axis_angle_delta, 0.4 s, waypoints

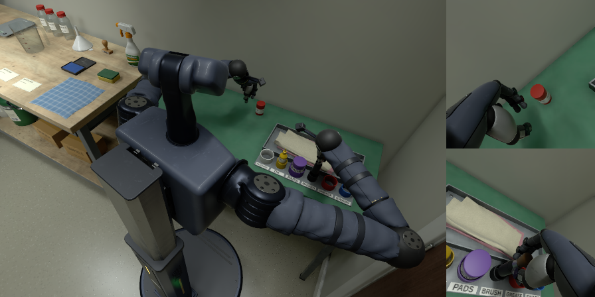R 469 -265 118, 0 0 -100, 100 -8 0, 10, tips 14 34 124, 24 60 125, 6 60 125, -10 43 56, -22 42 51. L 599 150 113, 0 0 -100, -100 -9 0, 26, tips 15 -26 124, 23 -67 126, 6 -67 125, -10 -40 66, -21 -39 59. Base. Camera -247 -343 867, 53 39 -75, 62 -78 3

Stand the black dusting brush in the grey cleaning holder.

right position: 0.0 0.0 -3.5; rotation: 0.06 0.96 0.26 0.2; gripper: 0.0; thumb: 0.0 1.0 -0.3; index: -0.1 -0.5 -0.2; middle: 0.0 -0.6 -0.2; ring: 0.0 0.0 0.0; little: 0.0 0.0 0.0
left position: 0.0 0.0 0.0; gripper: 2.6; thumb: 0.0 -0.1 0.0; index: 0.0 0.0 0.0; middle: 0.0 0.0 0.0; ring: 0.0 0.0 0.0; little: 0.0 0.0 0.0
base: 0.0 0.0 0.0
